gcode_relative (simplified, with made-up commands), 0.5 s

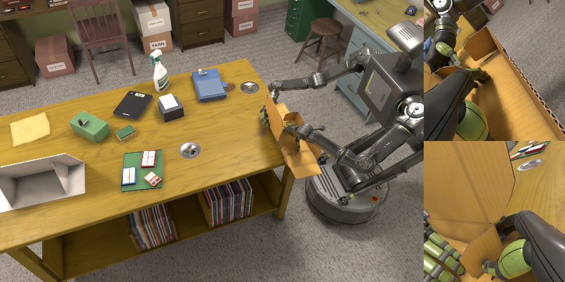R 559 -130 791, -16 85 -50, 98 19 1, 36, tips 15 24 125, 24 78 125, 6 71 126, -10 40 66, -22 40 59. L 482 -2 767, -1 -2 -100, 0 100 -2, 96, tips 13 25 116, 21 -117 117, 7 -119 117, -13 -119 114, -28 -115 94. Base. Camera 1103 1046 2125, -11 -64 -76, -98 20 -3

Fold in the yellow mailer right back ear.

T1 G91 G1 X-3.2 Y5.8 Z-0.5 A-0.2 B-0.1 C-6.3 S0.0
T1 M100 (thumb) 1.9 19.3 -7.7
T1 M100 (index) -1.4 -18.4 -3.0
T1 M100 (middle) -0.9 -18.8 -5.5
T1 M100 (ring) 0.0 0.0 -4.8
T1 M100 (little) 0.9 0.0 -3.1
T2 M100 (thumb) 1.3 -0.8 -0.2
T2 M100 (middle) -1.2 1.0 0.7
